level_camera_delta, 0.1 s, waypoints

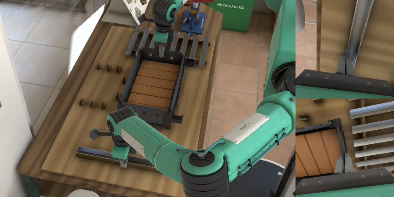R 78 1021 1293, 0 100 1, 21 -1 98, 4. L -58 1092 791, 0 100 0, 21 0 98, 2. Base. Camera 1121, 1 71 71, 100 -2 0

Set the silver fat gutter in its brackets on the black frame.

R500502500500500500496 L500500500500499499498 B500501500
